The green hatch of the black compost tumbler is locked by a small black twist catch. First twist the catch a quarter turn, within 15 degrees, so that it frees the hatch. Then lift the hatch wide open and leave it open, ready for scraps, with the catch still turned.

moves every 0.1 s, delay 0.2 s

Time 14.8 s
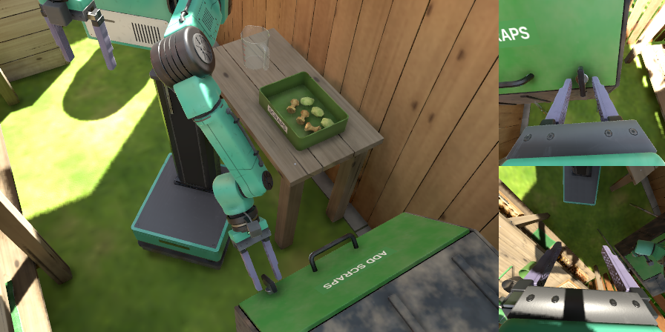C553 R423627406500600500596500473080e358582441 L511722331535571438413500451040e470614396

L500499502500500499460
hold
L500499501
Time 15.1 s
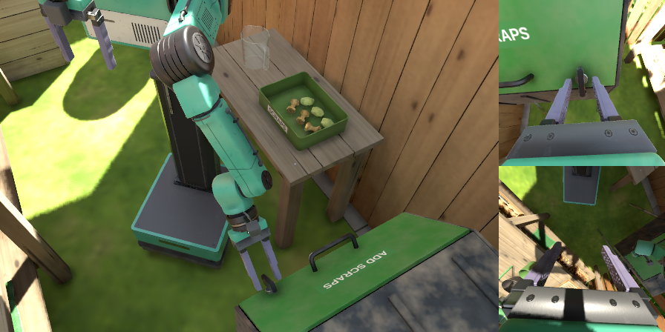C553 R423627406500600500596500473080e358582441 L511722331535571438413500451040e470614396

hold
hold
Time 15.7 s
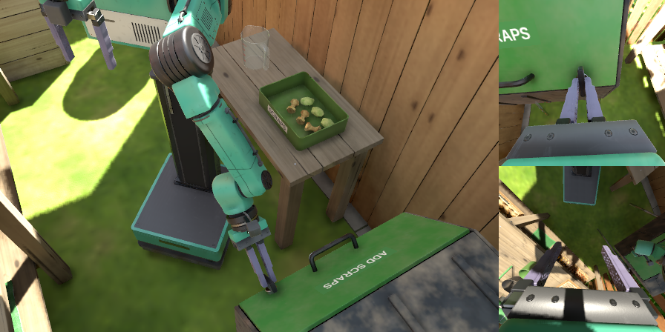C553 R423627406500600500596500473080e358582441 L511722332535571438413500451012e470615396

L500500501487473524500e503502499
L500500500483466531500e501501500
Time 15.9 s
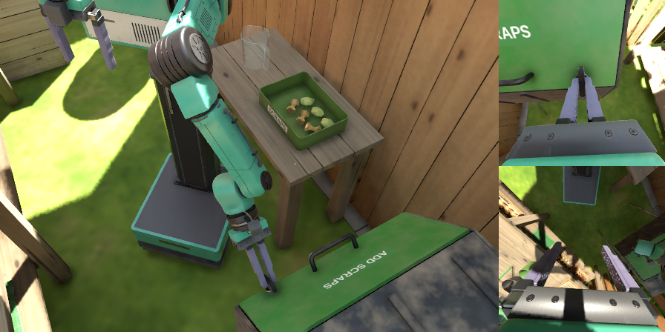C553 R423627406500600500596500473080e358582441 L511722332535571438415496448013e469615396

L500500500481462533500e501501500
L500500500481461534500e503502499
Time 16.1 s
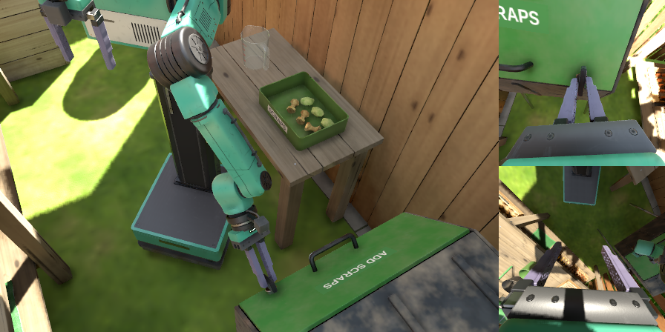C553 R422627407500600500596500473080e358582441 L511722332535571438423484438016e469615396

L500499500482462533500e503501499
L500499500483466530500e503499500
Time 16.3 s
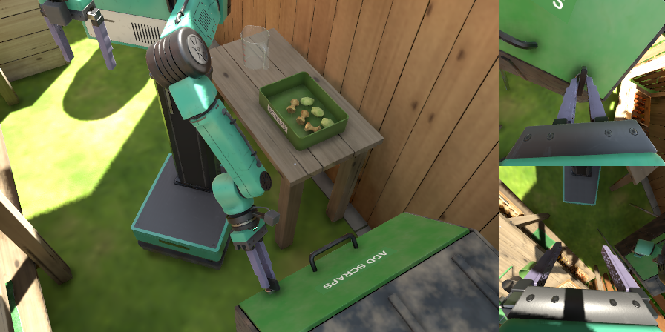C553 R422627407500600500596500473080e358582441 L511722332535570438448460425017e469615396

L500499500486473524500e502502499
L500499500491481517500e500501500
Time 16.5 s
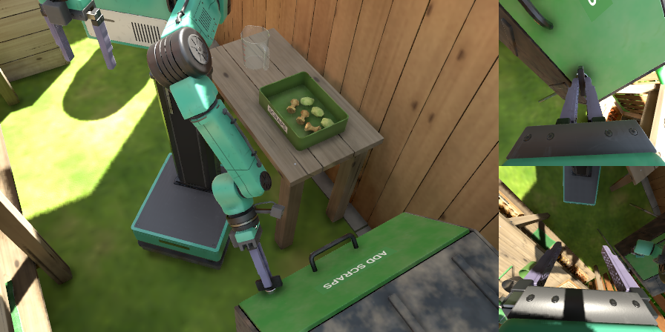C553 R422627407500600500596500473080e358582441 L511722332535571438492437423012e469615396

L500499500494489510500
L500499500497494505500
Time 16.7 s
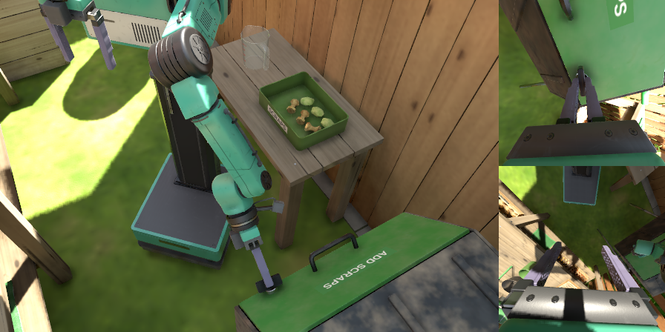C553 R422627406500600500596500473080e358582441 L511722332535571438515431429012e469615396

hold
hold
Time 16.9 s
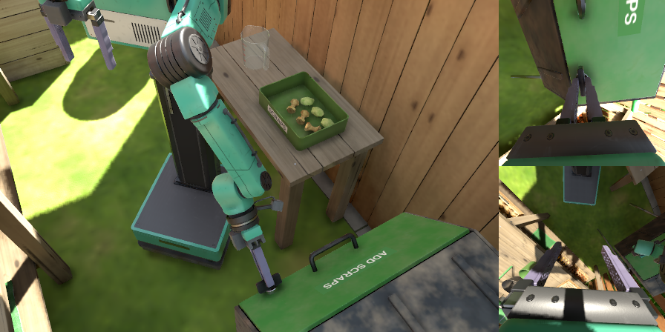C553 R422627407500600500596500473080e358582441 L511722332535571438532429437012e469615396

hold
L500499500499500500524
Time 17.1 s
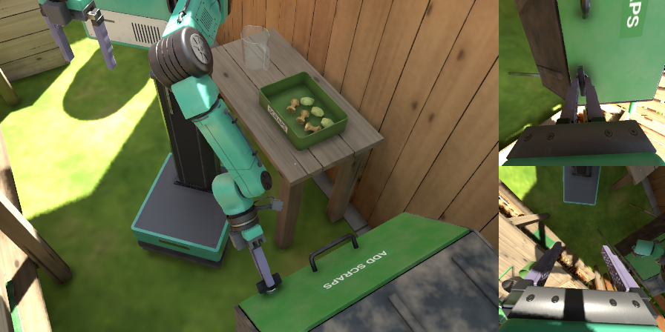C553 R423627407500600500596500473080e358582441 L511722332535571439535429438012e470615396

hold
hold
L500500501500500500500
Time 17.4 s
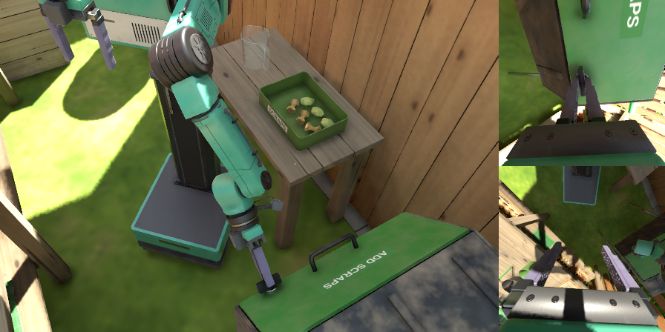C553 R422627407500600500596500473080e358582441 L511722332535571438535429438012e469615396

L500498502
L499494507500499498500
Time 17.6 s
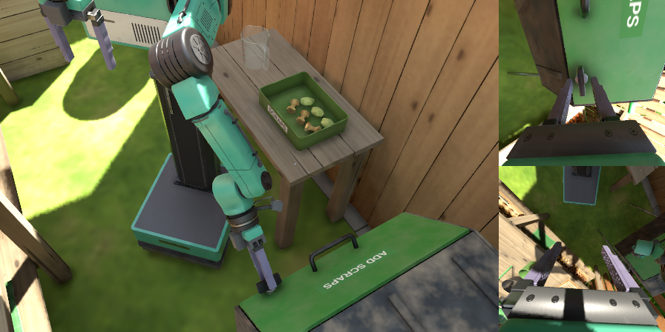C553 R423627406500600500596500473080e358582441 L511723331535570438535429439036e470615396

L500489512499497496500
L508485520498494494500
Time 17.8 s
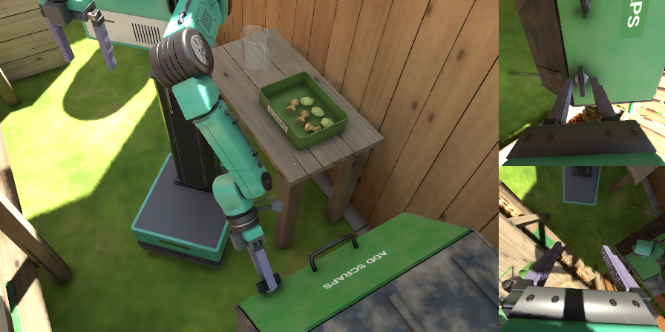C553 R423627406500600500596500473080e358582441 L511723331535571438535429439036e470615396

L521482528498491491500
L533485529497491489500
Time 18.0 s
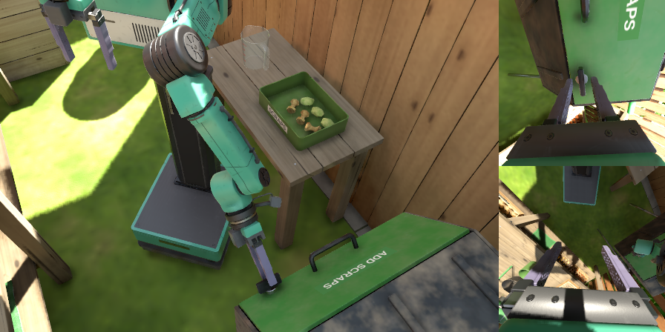C553 R423627406500600500596500473080e358582441 L511721333537570439534428439036e465614396

L542491526497491489500e484520504
L547497520497491490500e494526502
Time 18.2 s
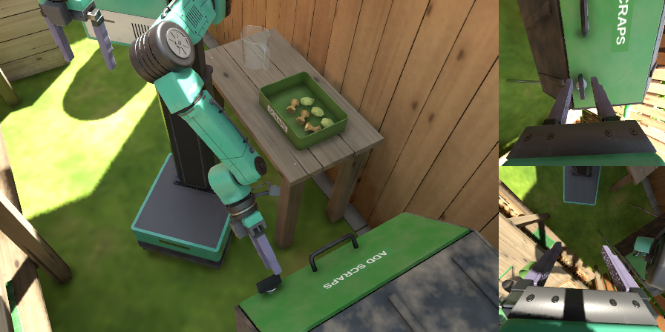C553 R422627406500600500596500473080e358582441 L516717339546566440533425443036e459614398

L548502515498492491500e504530499
L544506508498493492500
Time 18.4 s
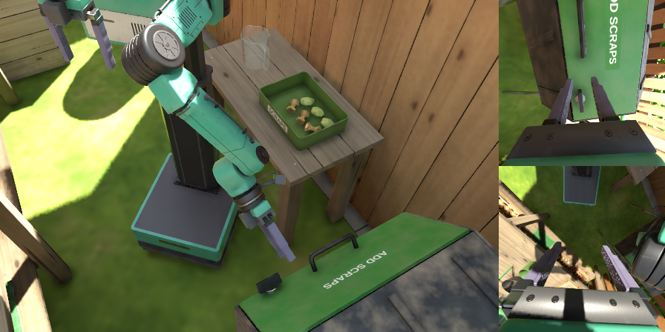C553 R422627407500600500596500473080e358582441 L522715344553562442531422446036e456617399

L536508501498495494500
L525508498499497496500
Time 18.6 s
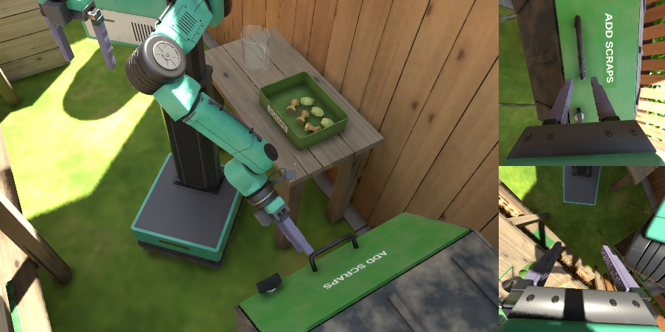C553 R423627407500600500596500473080e358582441 L536715349562556445528418450036e457623399

L514505497
L505502498
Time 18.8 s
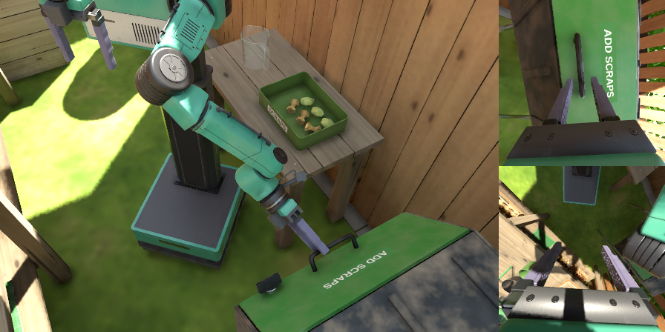C553 R423627406500600500596500473080e358582441 L542717349566552447527417452036e460629398

hold
hold
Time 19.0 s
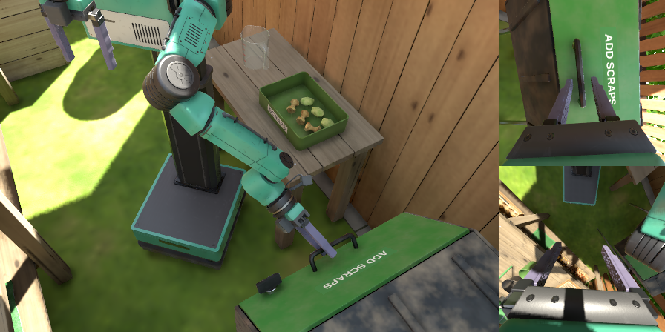C553 R423627406500600500596500473080e358582441 L547719348568551447526416452036e462632398

L499499501500500500464
hold
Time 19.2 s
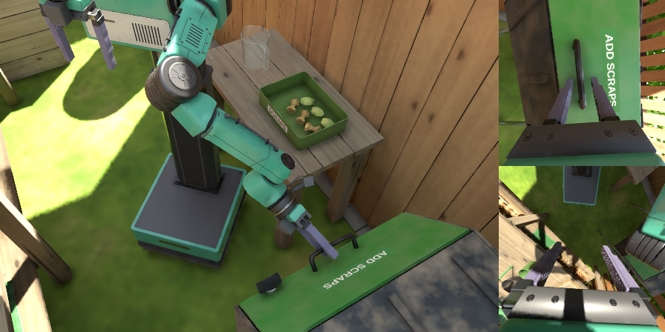C553 R423627406500600500596500473080e358582441 L548719347568551448526416453036e463633398

hold
L500498501
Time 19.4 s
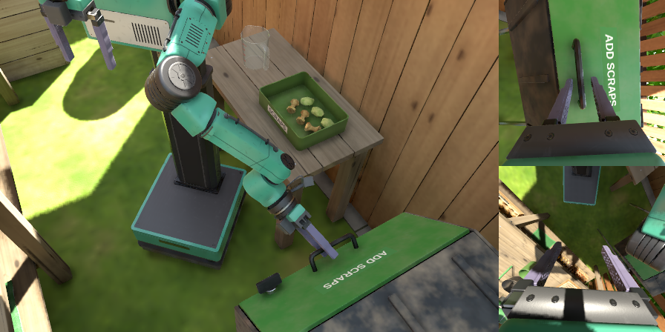C553 R423627406500600500596500473080e358582441 L548719347568551448526416452025e463633398

hold
L499497502502500501500
L498494503504500502500
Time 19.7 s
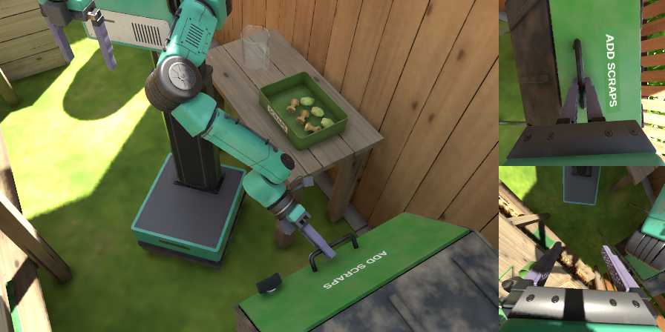C553 R423627406500600500596500473080e358582441 L548720347568551448526416452012e463633398

L495485507506500503500
L493475511507500504500
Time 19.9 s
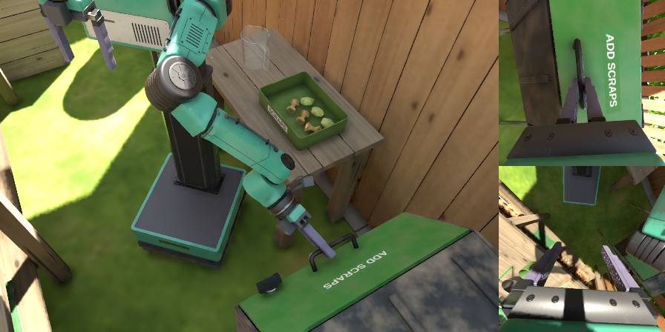C553 R423627406500600500596500473080e358582441 L548720347568552448527417452012e463632398

L492463513506500503500
L492454512505500502500
